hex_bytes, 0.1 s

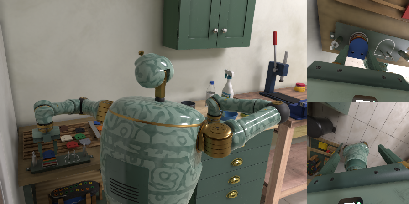R 307 628 1209, 0 100 0, 87 0 -49, 110. L -464 635 1082, 0 100 0, 91 0 42, 50. Base. Camera 1564, 1 33 94, 100 -2 0

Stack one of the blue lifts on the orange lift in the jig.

80080080080080080000080380782680080080096E800800800
